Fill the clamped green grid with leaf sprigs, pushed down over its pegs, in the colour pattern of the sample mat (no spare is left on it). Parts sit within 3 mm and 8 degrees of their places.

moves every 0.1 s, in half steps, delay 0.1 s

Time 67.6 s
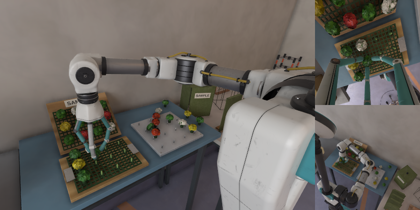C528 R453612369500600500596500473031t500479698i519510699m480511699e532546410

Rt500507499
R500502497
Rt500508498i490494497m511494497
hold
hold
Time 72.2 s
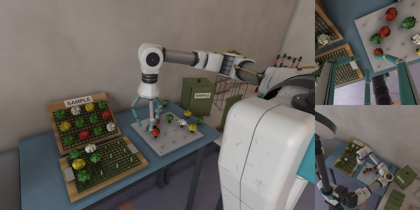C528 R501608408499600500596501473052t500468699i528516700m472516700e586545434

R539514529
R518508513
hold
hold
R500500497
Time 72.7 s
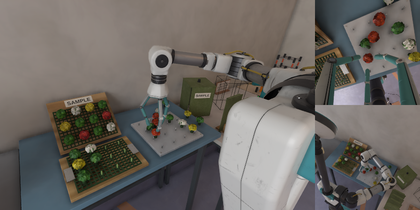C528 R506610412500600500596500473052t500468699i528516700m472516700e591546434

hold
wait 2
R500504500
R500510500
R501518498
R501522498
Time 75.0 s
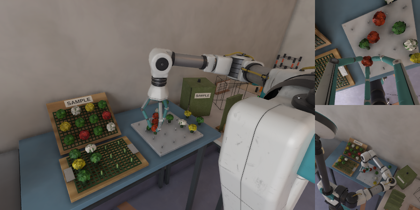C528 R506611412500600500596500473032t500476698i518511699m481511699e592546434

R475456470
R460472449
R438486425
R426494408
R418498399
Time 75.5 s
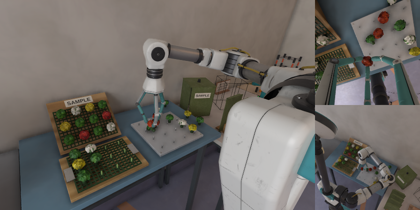C528 R500603405500600500596500473031t500476698i518511699m482510699e583543433

R418500396i491492497m510494497
R418498396
R418498396
R417498398
R417498398
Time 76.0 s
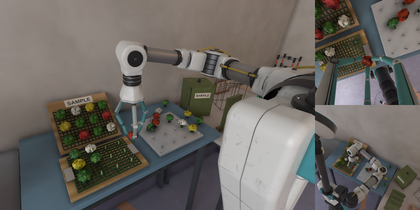C528 R482603383500600500596500473030t500476698i518509699m483510699e558543427

R418500399
R421504402i490495497m509493497
R434516415
R447526433
R467534455
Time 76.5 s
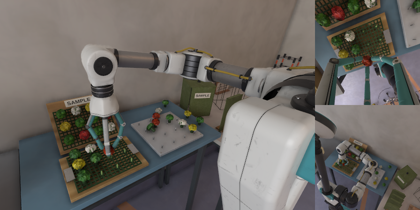C528 R465604362501600500596499473030t500476698i518509699m482510699e536542414

R481534473
R492526488
R497516495
hold
hold
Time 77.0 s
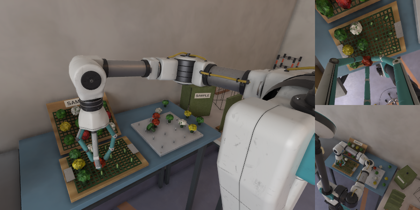C528 R460611357500600500596500473030t500476698i518510699m482510699e531546409

hold
hold
Ri491493498
R504500498
R506502500
R508506499
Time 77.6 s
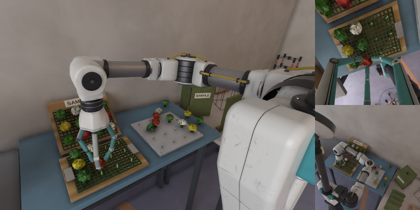C528 R460611357500600500596500473030t500476698i518509699m482509699e532546409

R506508500
R501510498
R500510497
hold
hold
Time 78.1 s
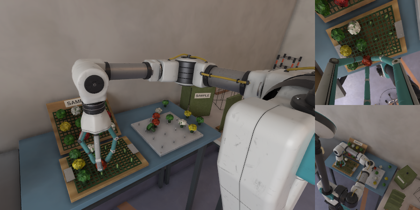C528 R461613357500600500596500473030t500476698i518509699m482509699e532547410

Rt500507499i493495497m508495498
Rt500505499i495497497m506496498
Ri495497498
Rt500505499
hold
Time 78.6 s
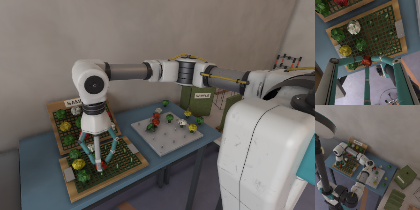C528 R461613357500600500596500473031t500476698i518509699m481510699e532547410

hold
R501500498
hold
Ri493496498m508496498
hold
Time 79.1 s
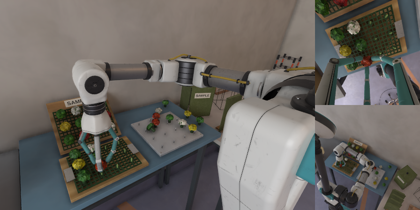C528 R462613357500600500596500473032t500476699i519509699m481509699e533547410

Rt500506499i492496498m509496498
hold
R498502499t500509498i488494496m512494496
R498504499t500517495i477487491m523488491
R500508497t500527490i465480483m535481483
R500514497t500530488i461478480m539479480
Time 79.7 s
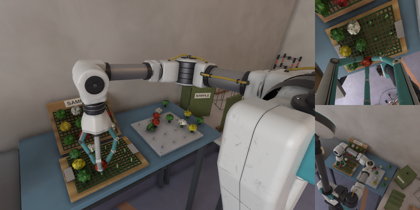C528 R461614357500600500596500473030t500477698i518510699m481509699e533547410

R500518497t500529489m539479481
R500524497t500526491
R501528496
R500534497
R500532497
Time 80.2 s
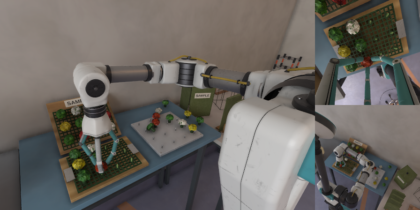C528 R462616357500600500596500473027t500480697i517509698m483510698e533549410

R501526498i461480481
R501528498t500528490i462480482
hold
hold
R501518498
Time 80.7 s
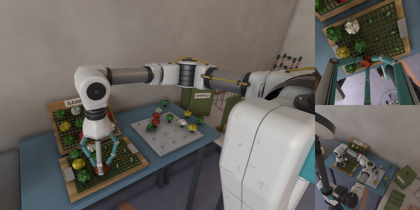C528 R461618357499600500596501473029t500478697i518508697m482510698e533550410

R503510497
R503504497
R501498496t500523493i471485488m531482488
R501498496t500508498i490495497m511494497
R501498496t500499500i501500500m501500500
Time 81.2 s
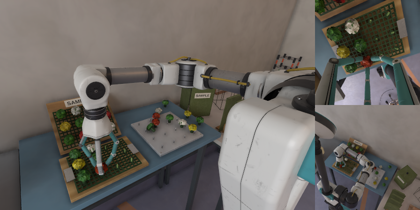C528 R462617357500600500596500473030t500477697i517508698m481511699e533549410

R501498496i501500500m500500499
R500496497t500499500i501500500m499500500
Ri501500500
R500494497m499500499
Rm500500499
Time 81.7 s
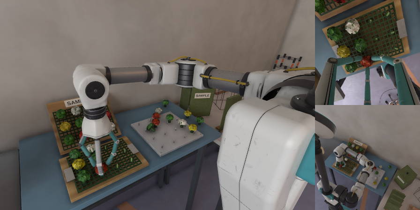C528 R462617357500600500596500473037t500474698i520510698m478513699e533549410

R498494496t500501499
R498486496
R500476497
R500464497
R503458500t500495501i505504500m496503500
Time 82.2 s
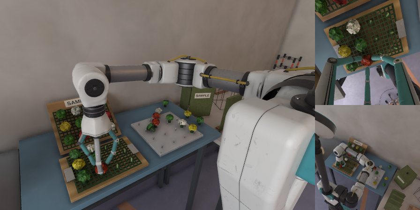C528 R461615357500600500596500473036t500474697i521509698m478513698e532548410

R510460506500498500500t500494502i507506501m494503501
R522466517t500495502m495503501
R548478537500496500500i503503501
R572488555500494500500t500499501
R592496568500492500500
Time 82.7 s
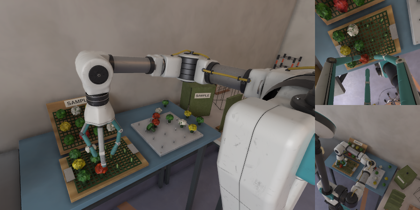C528 R466607361500600500597500475051t500468699i527515700m473516699e539544416

R601498576500492500500
R606500577501490498500m499500500
R606500580500490497500
R606498577500490497500
R604498578500492497500
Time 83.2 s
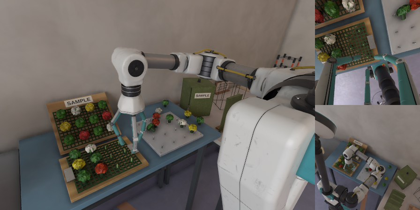C528 R489607378499600500598501482052t500468700i528516700m472516699e565545429

R604498578501492498500
R604500578501492498500
R604498578501492498500
R604498578501492498500
R604498578501492498500
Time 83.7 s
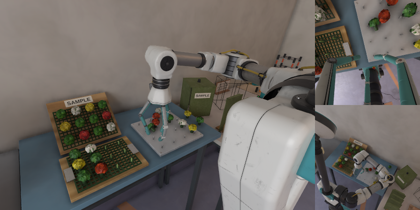C528 R512607396499600500599501488052t500468700i528516700m472516699e594545434

R606498577498490499500e642492489
R606498577498490499500e642490481
R604498578501492498500e636490473
R601502576501492498500e628494466
R594508572501492498500e618496463
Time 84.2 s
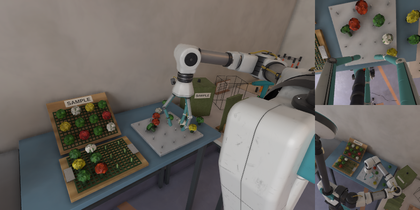C528 R533607412499600500600500494052t500468700i528516700m472516699e619543431

R579514559500492500500
R560516544
R536512526501496498500
R516508512
hold
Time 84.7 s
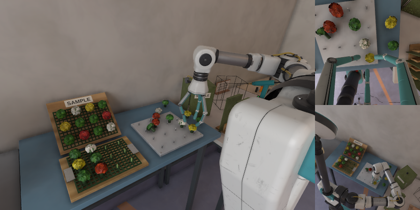C528 R550610424500600500600500499052t500468700i528516700m472516699e638543424

hold
R500498497
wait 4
R498496496
hold
hold
R500502497
R501510498
R501518498
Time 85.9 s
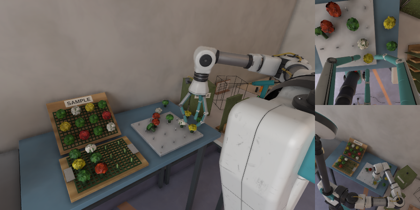C528 R550610425500600500600500499052t500468700i528516700m472516699e638543424

R500522500
R500524500
R501522498t500503500i497499500m502499500
R500518497t500505500i495498500m504498500
R500510497t500505500i495497500m504498500
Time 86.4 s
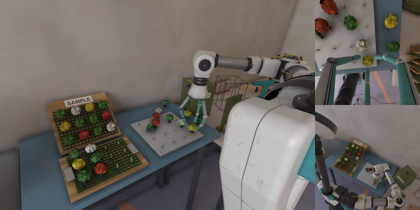C528 R550615425500600500600500499051t500468700i527516700m472516699e638545424

Rt500505500i496497500m504498500
R500500497t500505500i496497500m504498500
Rt500505500i496497500m504498500
Rt500505500i495498500m504498500
Rt500502499i498499499m502499499
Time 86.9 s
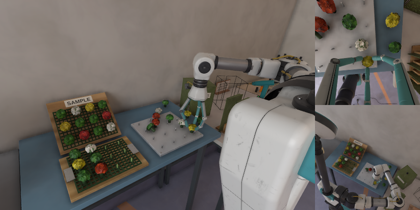C528 R550617425500600500600500499036t500477700i521511700m478513699e639545424

Rt500505498i492496497m507496498
R500488497t500509497i487493495m512493496
R498474496i487493496m513493496
R497454497
R497440497i489493497
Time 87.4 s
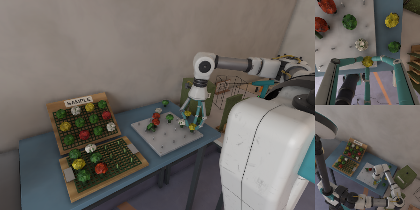C528 R550615425500600500600500499032t500479699i519511699m479512699e639544424

R494436495
R484442491
R456458480500502500500
R427476471e430494529
R401490458500502500500e400498535
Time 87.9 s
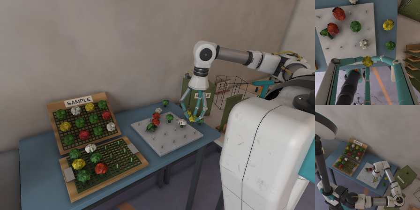C528 R546604423500600500600500499031t500479699i518510699m480511699e631542427

R383496451500504500500e383500536
R376498447
R373498447500504500500
R373498447
R373498447
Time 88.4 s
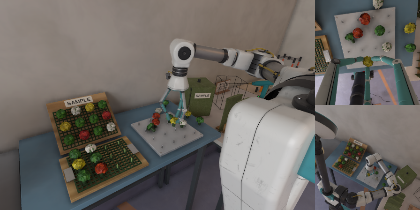C528 R523603415500600500600500497030t500479699i518510699m480511699e609542433

R373498447502504501500
R373498447
R375496446502504501500
R375496446
R376498447500504503500t500505499i494495498m506497499
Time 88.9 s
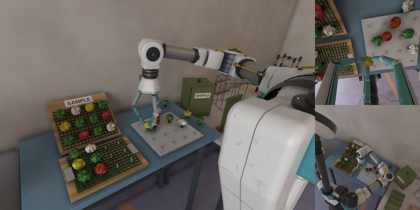C528 R493603403501600500600499494030t500479699i518510699m481511699e572542431

R375498449
R376500450500504503500
R379502450m507496498
R394514454502502501500
R414524462502502501500t500507498i492495497m509495497
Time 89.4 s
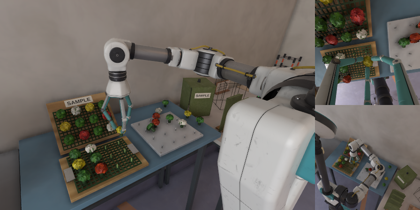C528 R466604392500600500600500492030t500479699i518509699m480511699e546541421

R443534474i491495497m509494497
R468534485
R487526494t500505499i493496498m507496498
R497516497i494496498
hold
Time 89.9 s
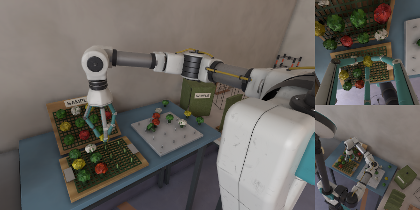C528 R456610388500600500600500491030t500479699i518510699m480511699e540544416

hold
hold
R500502500
R502504501
R503508503
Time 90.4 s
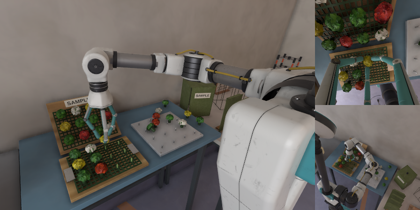C528 R456611388500600500600500491031t500479699i518510699m480511699e540544416

R503510500
R501510498
R500508497
hold
Rt500507498i491496497m508494497
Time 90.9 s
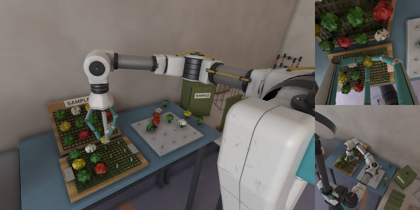C528 R456613389500600500600500491030t500479699i519509699m480511699e541545417

Rt500508498i490495497m509494497
Ri489495497m510493497
hold
Rm510494497
R498498496
R498492496
R498488496
R495488496t500506498i492495498m508495498
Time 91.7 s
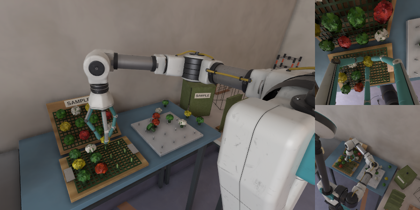C528 R456612389500600500600500491030t500479699i518510699m480511698e540545417

R498494496t500505499i494496499m506496499
R498500496
R500506497m507496498
R500508497
R500508497
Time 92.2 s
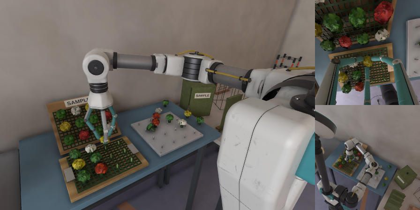C528 R456612389500600500600500491030t500479699i518510699m480511699e540545416

R500506497
hold
hold
R500504497t500511497i486491495m514492495
R500508497t500520493i475485489m525485490
R500514497t500530488i464478482m536479483
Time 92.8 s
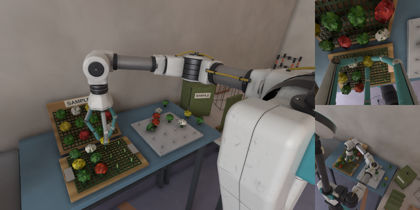C528 R456613389500600500600500491029t500479699i518510699m481511698e540546416

R501520498t500530488i462478481m538478482
R501524498i462477481
R501530498t500527490m536479483
R501534498i462477480m537480482
R500532497
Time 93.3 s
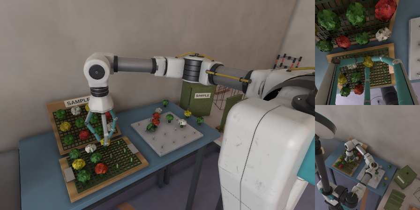C528 R456617389499600500600501491027t500482697i518510699m482509698e540548416

R501526498
R501528498t500529489i461478481
hold
R501528498
hold
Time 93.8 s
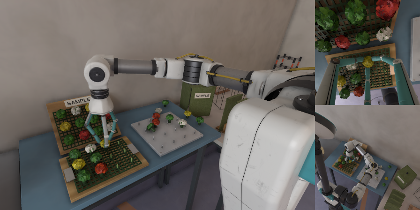C528 R455617389499600500600501491029t500481697i519510698m482511698e540548416

hold
R503518500
R503510500
R501502498
R503498497t500523492i469483487m529483488
R503496497t500508498i489494497m511494497
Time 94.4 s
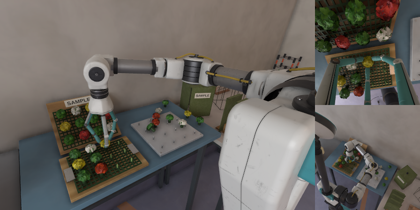C528 R455617389500600500600500491031t500480697i520510698m480512698e540547416

R503496497t500499500i500499500m500499500
R503494497t500499500i501500500m499500500
Rt500499500i501500500m499501500
Rt500499500i501501500m499501500
R501494496t500498500
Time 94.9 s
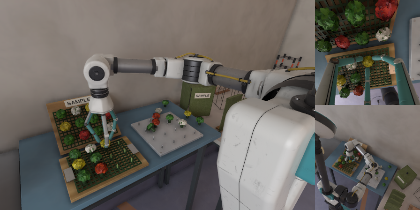C528 R456616389500600500600500491036t500477698i522511699m478513699e540547417

Ri501501499
R501494496
R501488498t500498500i502502500m499501500
R501478498t500497501i502502501m498501501
R500464497t500497501
